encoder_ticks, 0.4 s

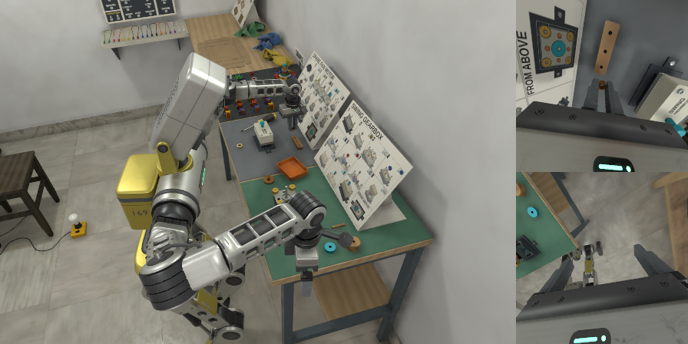R joints -19 128 34 105 -54 89 -147, 380 -308 292, 0 0 -100, 0 -100 0, 110. L joints 79 75 -85 63 -90 84 -86, 421 587 63, 0 1 -100, -96 -28 0, 13. Torso joints 388. Base. Camera 309 -805 1055, -3 74 -67, 100 0 -5
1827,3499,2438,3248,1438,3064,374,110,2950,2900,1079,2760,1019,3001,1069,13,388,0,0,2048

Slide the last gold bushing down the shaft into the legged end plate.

1827,3499,2438,3248,1438,3064,374,110,2973,2953,1114,3068,1005,3067,1324,0,388,0,0,2048
